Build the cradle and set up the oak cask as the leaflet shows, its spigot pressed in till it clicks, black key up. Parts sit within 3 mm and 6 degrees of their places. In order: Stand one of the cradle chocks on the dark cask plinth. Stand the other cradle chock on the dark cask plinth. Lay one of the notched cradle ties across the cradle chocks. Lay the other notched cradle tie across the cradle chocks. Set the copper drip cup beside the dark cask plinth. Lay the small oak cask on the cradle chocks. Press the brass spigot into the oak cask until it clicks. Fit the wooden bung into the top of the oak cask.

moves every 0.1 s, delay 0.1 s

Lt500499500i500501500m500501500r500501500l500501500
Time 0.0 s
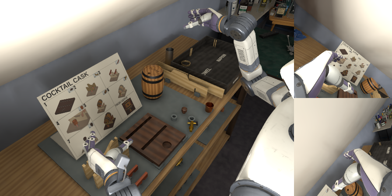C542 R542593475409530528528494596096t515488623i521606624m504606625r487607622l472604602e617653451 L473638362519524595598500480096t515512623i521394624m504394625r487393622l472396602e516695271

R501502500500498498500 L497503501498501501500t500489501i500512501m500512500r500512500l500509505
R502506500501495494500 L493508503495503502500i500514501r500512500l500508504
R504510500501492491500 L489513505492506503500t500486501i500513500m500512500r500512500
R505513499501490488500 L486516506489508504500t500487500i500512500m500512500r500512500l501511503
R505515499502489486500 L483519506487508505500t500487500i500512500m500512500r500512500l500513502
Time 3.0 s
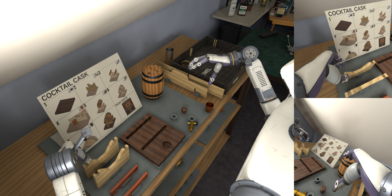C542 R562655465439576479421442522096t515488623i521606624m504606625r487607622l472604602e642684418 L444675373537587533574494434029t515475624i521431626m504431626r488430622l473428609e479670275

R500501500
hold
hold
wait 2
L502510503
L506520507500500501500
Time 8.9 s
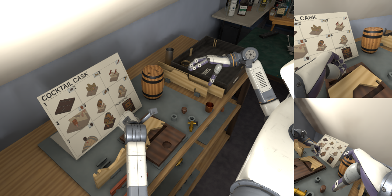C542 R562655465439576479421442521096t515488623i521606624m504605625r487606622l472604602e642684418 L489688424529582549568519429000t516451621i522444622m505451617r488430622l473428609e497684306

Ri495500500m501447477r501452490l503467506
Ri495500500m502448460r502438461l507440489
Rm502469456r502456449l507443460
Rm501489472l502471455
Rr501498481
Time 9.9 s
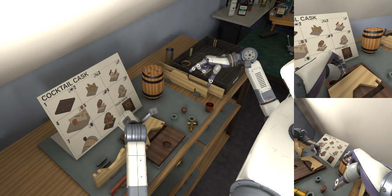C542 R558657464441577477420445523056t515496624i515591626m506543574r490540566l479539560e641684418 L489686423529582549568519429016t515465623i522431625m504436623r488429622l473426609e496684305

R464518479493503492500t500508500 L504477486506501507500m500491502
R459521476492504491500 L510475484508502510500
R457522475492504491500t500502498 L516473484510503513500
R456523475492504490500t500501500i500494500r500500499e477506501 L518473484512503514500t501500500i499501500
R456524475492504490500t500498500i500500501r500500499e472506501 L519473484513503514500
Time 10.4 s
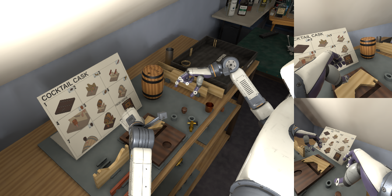C542 R538668452452582469414463535045t515505624i515586625m506543574r490540566l479539560e634686419 L494672416516578561559542431037t514479625i521427626m504428625r488427622l473425609e497686297

R455524474492504490500t500501500i500501500r500501500e469506500 L517474484512503514500i500501500
R456524474492504490500i500503500r500500501e467506499 L516476485511503513500
R456523475492504490500 L513480488509502510500
R455523475492503490500 L511485491507502508500
R458522476492503491500 L506491495504501505500
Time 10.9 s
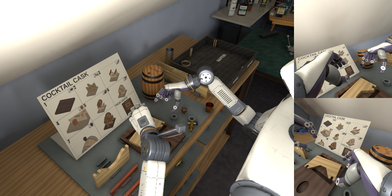C542 R515680438465584459412485544044t515506624i515587625m506543574r490540567l479539559e616689419 L501660409504568574545565439036t515479625i521428626m504428625r488427622l473425609e500689289

R461521478493503492500 L502496498
R468518482494503493500
R475514485495503494500
R485508491
hold
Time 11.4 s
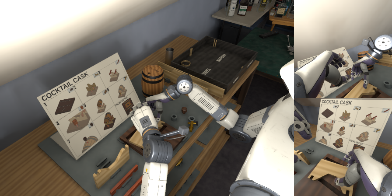C542 R500689429472583452413500549044t515506624i515587625m506543574r490540567l479539559e603689416 L501659409502567574544566439036t515479625i521428626m504428625r488427622l473425609e500689289

R499500500500500500500
hold
hold
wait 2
R498507497
R496515493
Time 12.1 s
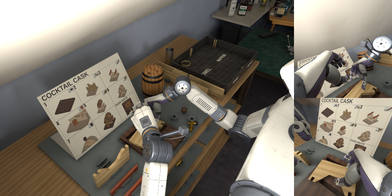C542 R500690429472583452413500549044t515506624i515587625m506543574r490540567l479539559e602689415 L501659409503567574544566439036t515479625i521428626m504428625r488427622l473425609e500689289

R495519490
R495518490
R495515492
R496511494
R498506496
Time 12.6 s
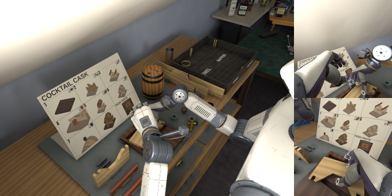C542 R497698425472583452413500549044t515506624i515587625m506543574r490540567l479539559e603692411 L501659409503567574544566439036t515479625i521428626m504428625r488427622l473425609e500689289

hold
Rt499500500
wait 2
Rt499505500i500495500
hold
Ri500495500
Rt499504500i500495500
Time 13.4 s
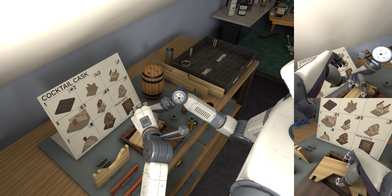C542 R497698424473583451413500549040t516508624i515583625m506543574r490540567l479539559e603692411 L501659409503567574544566439036t515479625i521428626m504428625r488427622l473425609e500689289

Rt499504500i500495500
Rt499504500i500495500
Rt499505500i499500500
Ri500501500
Rt499505500
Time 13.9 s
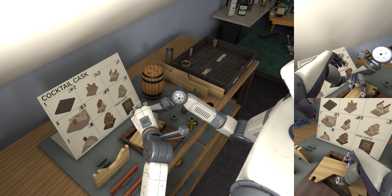C542 R497698424473583452413500549035t516512624i515579625m506543574r490540567l479539559e603692411 L501659409503567574544566439036t515479625i521428626m504428625r488427622l473425609e500689289

Rt499505500i501494500r500500499
Rt500516498i502483497m500500497r500500497l500500498
Rt500526495i503473494
Rt501529494i503473493m500500497r500500497l501500497
Rt501531493i503472492m500500497r500500497
Rm500500497r500500497l501501498
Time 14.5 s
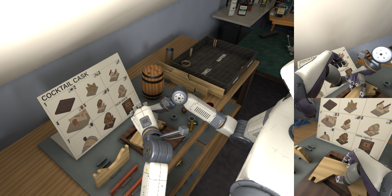C542 R497698424473583451413500549030t517514624i515574625m506543571r490540563l479539557e603692411 L501659409503567574544566439036t515479625i521428626m504428625r488427622l473425609e500689289

Rt500530493m500500497r500500497l500500498
Rm500500497r500500497l500500498
hold
Rm500500497r500501497l500501498
R500500501 L500501500t500501500i500499500m500499500r500499500l500499500
R500493501 L501501500501500502500
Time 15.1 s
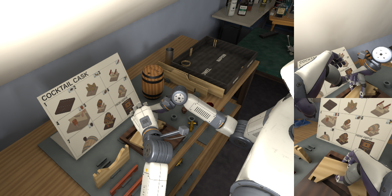C542 R497698424473583451413500549030t517514624i515574625m506543565r490540558l479540553e603692411 L501659409503567574544566439036t515479625i521428626m504427625r487427622l473425609e500689289

R500485501499501500500m500501498r500501499l500501498 L502502500501501504500
R502478503496503498500 L503503500501501505500
R504476506492505495500 L504504500501500506500
R505479508489507493500t503530493m500501499r499501499e486493506 L505504500502500506500
R506484509487508492500 L504504501502501507500
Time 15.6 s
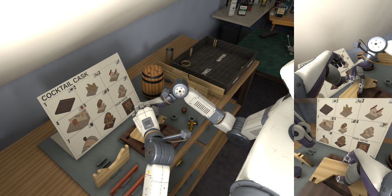C542 R498689426474580445417510554030t515515624i515575625m506545563r490542557l478541551e599689414 L503661409497565576538571441038t515480625i521427626m504427625r487426622l473424609e502690287

R507486509486509491500 L504504501502501508500
R507486510486509490500 L504504500502501508500
R507487511486509490500 L505504500502500507500
R507487510486509491500 L504504500502500506500
R506488509488508492500 L504503500502500506500
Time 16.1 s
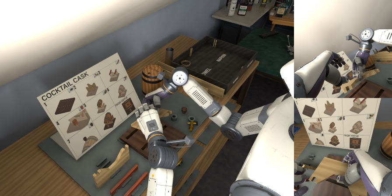C542 R502681431475567431430537561030t515515624i515575625m506545562r490542556l478541551e593686417 L504663409490561578527578443038t515480625i521427626m504427625r487426622l473424609e505692285

R506490507489506493500 L503502500502501505500
R504492505492505494500 L502502500501501504500
R503495504494504496500 L501502500501500503500
R501497502497502498500 L501502500501500502500
R501499501
